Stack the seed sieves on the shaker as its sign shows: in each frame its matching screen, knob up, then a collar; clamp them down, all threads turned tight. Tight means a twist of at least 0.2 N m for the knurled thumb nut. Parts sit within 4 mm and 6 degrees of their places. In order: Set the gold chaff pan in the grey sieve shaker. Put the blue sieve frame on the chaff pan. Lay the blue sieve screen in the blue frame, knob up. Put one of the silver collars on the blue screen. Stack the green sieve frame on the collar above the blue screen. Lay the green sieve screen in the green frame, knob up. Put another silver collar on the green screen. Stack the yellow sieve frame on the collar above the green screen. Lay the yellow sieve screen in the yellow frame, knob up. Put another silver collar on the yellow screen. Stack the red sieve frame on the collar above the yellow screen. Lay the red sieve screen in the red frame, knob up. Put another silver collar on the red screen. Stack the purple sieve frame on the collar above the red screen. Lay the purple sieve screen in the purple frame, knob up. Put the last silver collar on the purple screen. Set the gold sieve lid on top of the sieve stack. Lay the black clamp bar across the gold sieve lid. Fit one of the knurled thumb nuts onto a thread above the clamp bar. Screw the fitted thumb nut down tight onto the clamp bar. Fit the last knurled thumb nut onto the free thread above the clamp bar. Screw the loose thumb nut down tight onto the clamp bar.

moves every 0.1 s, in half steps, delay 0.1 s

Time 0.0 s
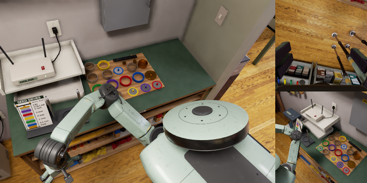C553 R451721305500600500577500564120e484693382

hold
B504498500
B514492500
B529484500
B542477500
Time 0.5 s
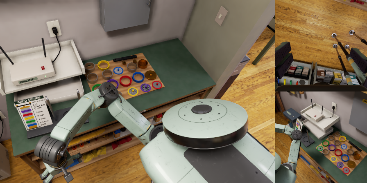C553 R450721310500600501577500564120e483693387

B550473500
B551472500
B547474500
B539479500
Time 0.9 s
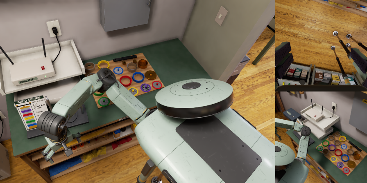C553 R446721331500600500577500564120e480693405

B527485500
B512493500
hold
hold
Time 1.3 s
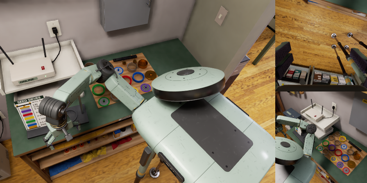C553 R444721342500600500577500564120e477693419

hold
hold
hold
hold
R508504515500504500466
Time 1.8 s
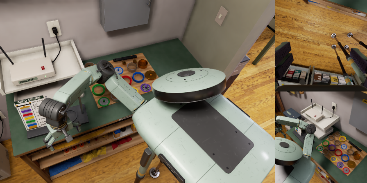C553 R444721341500600500577500564120e477693418

R517508532498508500500
R531514558498512498500
R540520577498516498500
R546524590498520498500
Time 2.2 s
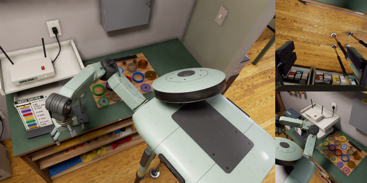C553 R448723350500600499581500559105e481695425

R551526600497522496500
R554524603497522496500
R554524603497522496500e607510581
R553526601498524498500e618508576
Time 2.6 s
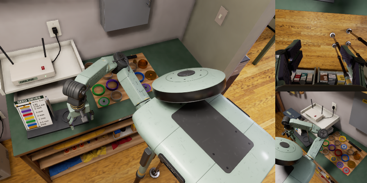C553 R460729372501600496589501545086e501701447

R553526601498524498500e627506564
R554526603497522496500e629512556
R551524600497522496500e623518542
R551524600498522498500e632514531
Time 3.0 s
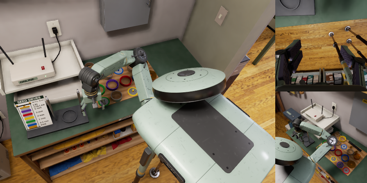C553 R469734390501600494595501531086e521703457

R553526599498522498500e642502516
R553526601498522498500e644500505
R553526601498522498500e637504494
R551526602498522498500e623508486
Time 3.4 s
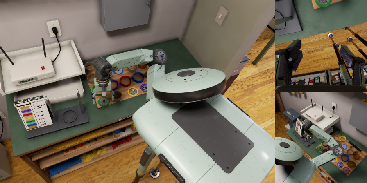C553 R481740413501600491599501514086e556706461

R551526602498522498500e611514482
R551524600498522498500e603506473
R551526602500524500500e593508470
R551526600500522500500e584500465
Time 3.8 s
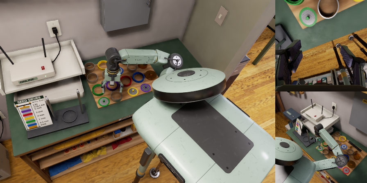C553 R492745434499599489600500498086e578708456

R551526602498522500500e576500465
R553526601498522498500e562508471
R551524600498522500500e547520479
R551526602498522500500e538526484
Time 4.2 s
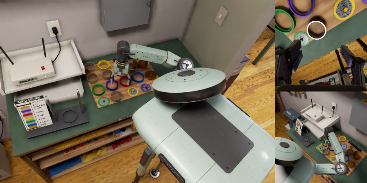C553 R503750454497599487598500482086e591710450

R551526600498522500500e532508481
R549526600500522500500e523490480
R549526600500522500500e520496485
R551526602498524500500e511508494
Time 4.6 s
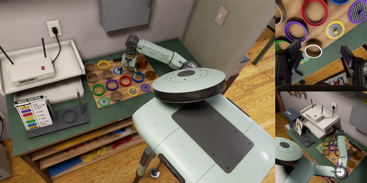C553 R512755472495599485595500469086e596711447

R551526602498524500500e505520503
R549526600500522500500e499518506
R549526598500522502500
R547528598498522502500
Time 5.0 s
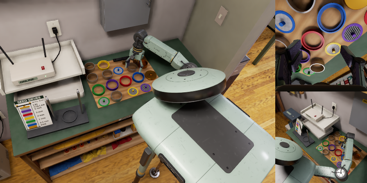C553 R523761493492598484589500454086e598714447

R547528600498522500500
R547530600498522500500
R545530597500520502500
R539530585500518502500
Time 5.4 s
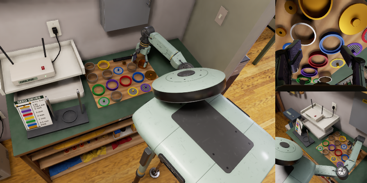C553 R533766513488598483580499440086e594719450

R530528568500514500500
R519528546502510500500
R508524525502506500500
R499514510
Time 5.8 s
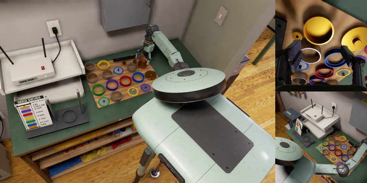C553 R540773526486598484574500433086e588723455

hold
hold
hold
hold
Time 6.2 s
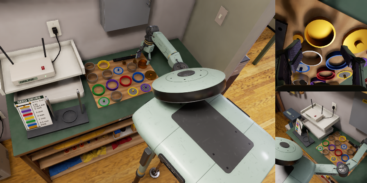C553 R540773526486598484574500433086e588723455

hold
R503512508
R506524513
R508536515
R506536511
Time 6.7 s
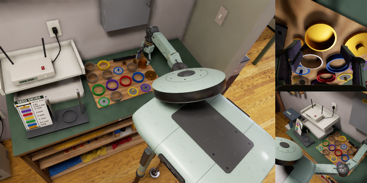C553 R541777528486598484574500433086e587724456

R503532506
R500528502
R500516500
hold
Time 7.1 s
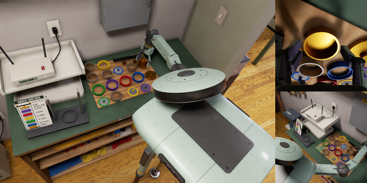C553 R541783529486598484574500433086e587728456

hold
R500500500500500500480
hold
R500500500
hold
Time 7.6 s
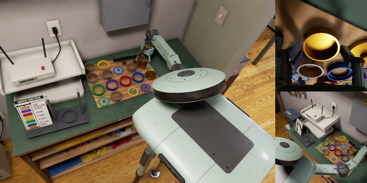C553 R541783529486598484574500433082e587728456

hold
hold
hold
hold
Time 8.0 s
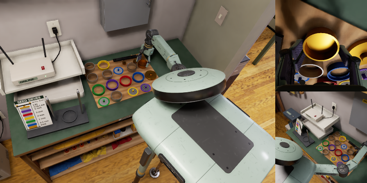C553 R541783529486598484574500433075e587728456

hold
hold
hold
hold
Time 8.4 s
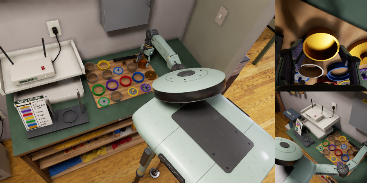C553 R541783529486598484574500433075e587728456

R500484500
R500468498
R496454488502498500500
R490452473
R478456447502494498500
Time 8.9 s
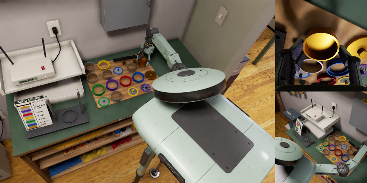C553 R541778528486598485575500433075e587726456

R466460422502490498500
R458470407504488497500
R453476402504490497500
R451484400502490498500
